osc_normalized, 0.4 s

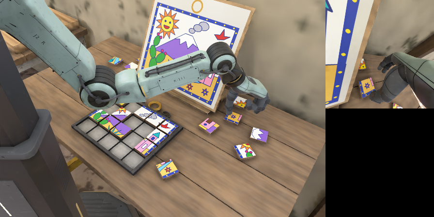R 192 -641 62, 1 0 -100, 20 -98 0, 75, tips 20 9 149, 31 103 150, 8 104 150, -13 48 79. Base. Camera -468 -369 674, 73 0 -68, 0 -100 0

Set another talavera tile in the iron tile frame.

[-0.138, 0.264, 0.000, 0.001, -0.007, -0.737, -0.32, 0.000, 0.000, 0.000, 0.000, 0.000, 0.000, 0.000, 0.000, 0.000, 0.000, 0.000, 0.000, 0.000, 0.000, 0.000]
